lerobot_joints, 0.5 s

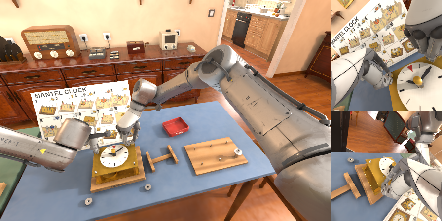R joints 95 29 -127 62 -4 59 62, 640 -15 99, -1 3 -100, -54 84 3, 8, tips 16 34 134, 16 67 135, 7 48 68, -11 47 60. L joints 100 47 -127 117 34 -55 128, 644 129 100, 3 -1 -100, -99 -11 -3, 9, tips 16 -32 134, 18 -66 135, 7 -48 68, -11 -47 60. Torso joints 725. Base. Camera 139 -24 637, 76 -23 -61, -28 -96 0
{"right_j1.pos": 94.6, "right_j2.pos": 29.3, "right_j3.pos": -127.4, "right_j4.pos": 62.2, "right_j5.pos": -3.7, "right_j6.pos": 59.4, "right_j7.pos": 62.2, "right_grip.pos": 8, "right_thumb_x.pos": 15.8, "right_thumb_y.pos": 33.6, "right_thumb_z.pos": 133.6, "right_index_x.pos": 16.5, "right_index_y.pos": 67.2, "right_index_z.pos": 135.4, "right_middle_x.pos": 6.9, "right_middle_y.pos": 48.4, "right_middle_z.pos": 68.0, "right_ring_x.pos": -10.8, "right_ring_y.pos": 46.8, "right_ring_z.pos": 60.2, "left_j1.pos": 99.7, "left_j2.pos": 46.7, "left_j3.pos": -126.9, "left_j4.pos": 117.3, "left_j5.pos": 33.6, "left_j6.pos": -54.7, "left_j7.pos": 128.2, "left_grip.pos": 9, "left_thumb_x.pos": 15.5, "left_thumb_y.pos": -32.0, "left_thumb_z.pos": 133.7, "left_index_x.pos": 17.8, "left_index_y.pos": -65.9, "left_index_z.pos": 135.4, "left_middle_x.pos": 7.4, "left_middle_y.pos": -48.3, "left_middle_z.pos": 67.6, "left_ring_x.pos": -10.7, "left_ring_y.pos": -46.7, "left_ring_z.pos": 60.3, "t1.pos": 724.6, "forward.pos": 0.0, "left.pos": 0.0, "turn_left.pos": 0.0}

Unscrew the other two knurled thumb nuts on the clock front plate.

{"right_j1.pos": 89.6, "right_j2.pos": 12.5, "right_j3.pos": -127.1, "right_j4.pos": 28.5, "right_j5.pos": -17.8, "right_j6.pos": 97.5, "right_j7.pos": 33.7, "right_grip.pos": 0, "right_thumb_x.pos": 16.1, "right_thumb_y.pos": 47.2, "right_thumb_z.pos": 129.4, "right_index_x.pos": 19.5, "right_index_y.pos": 50.2, "right_index_z.pos": 130.4, "right_middle_x.pos": 6.9, "right_middle_y.pos": 48.4, "right_middle_z.pos": 67.9, "right_ring_x.pos": -10.8, "right_ring_y.pos": 46.9, "right_ring_z.pos": 60.2, "left_j1.pos": 100.0, "left_j2.pos": 35.9, "left_j3.pos": -118.4, "left_j4.pos": 111.5, "left_j5.pos": 65.0, "left_j6.pos": -78.9, "left_j7.pos": 151.0, "left_grip.pos": 0, "left_thumb_x.pos": 17.6, "left_thumb_y.pos": -48.4, "left_thumb_z.pos": 129.6, "left_index_x.pos": 19.9, "left_index_y.pos": -50.6, "left_index_z.pos": 130.0, "left_middle_x.pos": 7.4, "left_middle_y.pos": -48.3, "left_middle_z.pos": 67.5, "left_ring_x.pos": -10.7, "left_ring_y.pos": -46.8, "left_ring_z.pos": 60.4, "t1.pos": 724.5, "forward.pos": 0.0, "left.pos": 0.0, "turn_left.pos": 0.0}
